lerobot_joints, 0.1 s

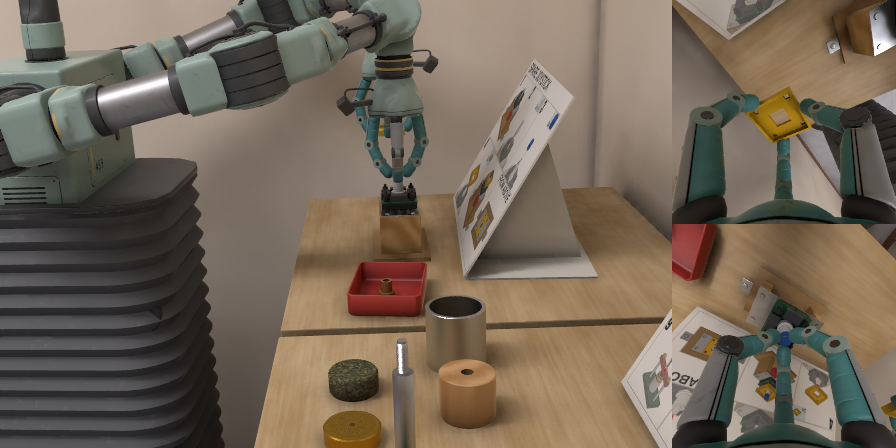R joints 103 5 -89 59 -122 121 100, 587 -10 132, 0 0 -100, -6 100 0, 14, tips 0 -13 146, 13 8 147, -14 8 147. L joints 113 30 -103 78 -108 114 -78, 564 196 161, 0 0 -100, 6 -100 0, 57, tips 0 29 146, 34 -20 147, -34 -21 147. Torso joints 243. Base. Camera 639 -1348 471, -11 95 -30, 99 10 -5
{"right_j1.pos": 102.5, "right_j2.pos": 4.9, "right_j3.pos": -89.4, "right_j4.pos": 59.0, "right_j5.pos": -121.8, "right_j6.pos": 120.8, "right_j7.pos": 99.8, "right_grip.pos": 10, "right_thumb_x.pos": 0.0, "right_thumb_y.pos": -13.4, "right_thumb_z.pos": 145.8, "right_index_x.pos": 13.1, "right_index_y.pos": 7.6, "right_index_z.pos": 146.5, "right_middle_x.pos": -14.1, "right_middle_y.pos": 7.6, "right_middle_z.pos": 146.5, "left_j1.pos": 113.4, "left_j2.pos": 30.4, "left_j3.pos": -102.8, "left_j4.pos": 78.4, "left_j5.pos": -108.3, "left_j6.pos": 114.1, "left_j7.pos": -77.7, "left_grip.pos": 40, "left_thumb_x.pos": 0.0, "left_thumb_y.pos": 29.2, "left_thumb_z.pos": 146.4, "left_index_x.pos": 34.2, "left_index_y.pos": -20.3, "left_index_z.pos": 146.7, "left_middle_x.pos": -34.4, "left_middle_y.pos": -20.6, "left_middle_z.pos": 146.6, "t1.pos": 243.4, "forward.pos": 0.0, "left.pos": 0.0, "turn_left.pos": 0.0}

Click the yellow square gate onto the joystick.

{"right_j1.pos": 105.4, "right_j2.pos": 6.5, "right_j3.pos": -89.7, "right_j4.pos": 60.2, "right_j5.pos": -120.7, "right_j6.pos": 123.1, "right_j7.pos": 98.3, "right_grip.pos": 27, "right_thumb_x.pos": 0.0, "right_thumb_y.pos": -29.5, "right_thumb_z.pos": 146.9, "right_index_x.pos": 26.6, "right_index_y.pos": 15.7, "right_index_z.pos": 146.5, "right_middle_x.pos": -27.1, "right_middle_y.pos": 15.7, "right_middle_z.pos": 146.5, "left_j1.pos": 113.2, "left_j2.pos": 29.1, "left_j3.pos": -102.4, "left_j4.pos": 77.9, "left_j5.pos": -108.2, "left_j6.pos": 114.2, "left_j7.pos": -76.9, "left_grip.pos": 29, "left_thumb_x.pos": 0.0, "left_thumb_y.pos": 24.0, "left_thumb_z.pos": 145.0, "left_index_x.pos": 18.3, "left_index_y.pos": -15.1, "left_index_z.pos": 142.7, "left_middle_x.pos": -18.5, "left_middle_y.pos": -16.4, "left_middle_z.pos": 142.6, "t1.pos": 243.4, "forward.pos": 0.2, "left.pos": 0.0, "turn_left.pos": 0.0}
